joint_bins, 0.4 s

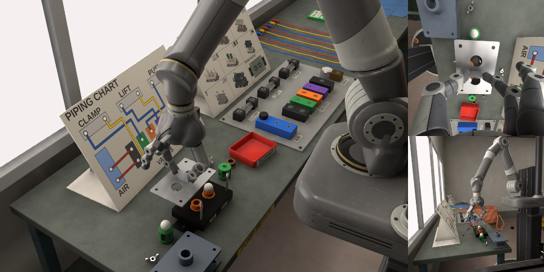R joints -18 21 -7 129 -4 35 4, 456 87 939, 1 0 -100, 100 -9 1, 28, tips 0 -27 176, 30 94 176, 0 24 178, -30 101 175. Torso joints 802. Camera 7 796 1671, 39 -70 -60, -88 -48 0

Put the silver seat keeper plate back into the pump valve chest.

145 122 126 147 134 113 112 21 128 128 128 128 128 128 128 128 128 128 128 128 128
